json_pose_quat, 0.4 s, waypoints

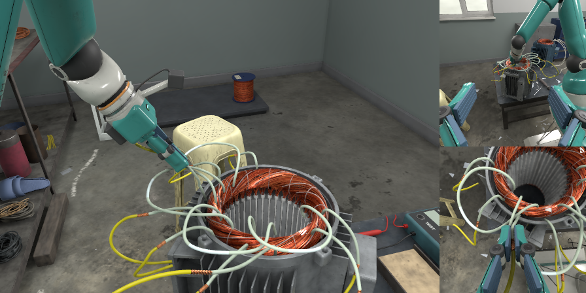R 340 -441 409, -2 -54 -84, -100 4 0, 4. L 464 70 673, -22 -96 -16, -97 23 -4, 96. Camera -175 -411 739, 84 -17 -52, -23 -97 -4
{"right": {"position": [0.340, -0.441, 0.409], "rotation": [0.201, 0.664, -0.693, 0.195], "gripper": 0.004}, "left": {"position": [0.464, 0.070, 0.673], "rotation": [0.500, 0.461, -0.605, 0.415], "gripper": 0.096}}

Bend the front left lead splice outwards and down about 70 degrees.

{"right": {"position": [0.346, -0.421, 0.386], "rotation": [0.293, 0.654, -0.664, 0.214], "gripper": 0.005}, "left": {"position": [0.465, 0.070, 0.673]}}
